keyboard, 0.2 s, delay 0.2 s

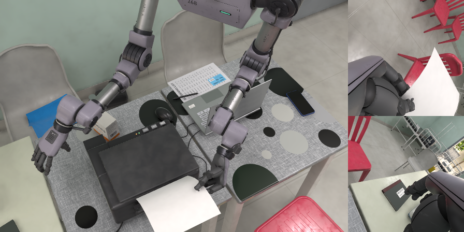R -443 1120 692, -18 98 1, -55 -9 -83, 96, tips 15 -12 123, 26 105 124, 5 106 125, -16 106 122, -40 102 103. L 65 1088 558, -87 6 -50, -34 -81 48, 0, tips 15 -42 124, 21 -55 125, 5 -52 126, -12 -43 56, -27 -36 54. Base. Camera 1398, -1 78 62, 100 2 0

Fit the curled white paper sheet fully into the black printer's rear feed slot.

L> a1 f19 w2
